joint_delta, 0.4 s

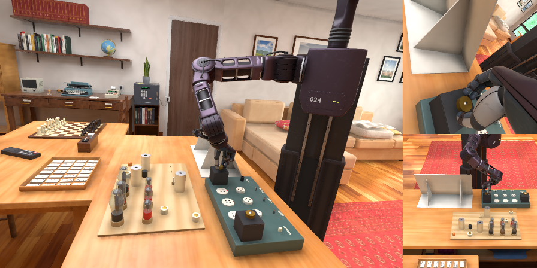R joints 83 67 -125 108 103 -75 -135, 277 -311 911, 1 0 -100, -98 20 -1, 29, tips 12 18 104, 20 60 105, 5 60 105, -9 33 55, -18 33 49. Torso joints 782. Base. Camera 1006 -31 1259, -85 -44 -28, -48 87 8

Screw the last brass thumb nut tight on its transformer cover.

R549413407581339444359492t501504500i500497500m500496500r500500500l500500500 T501
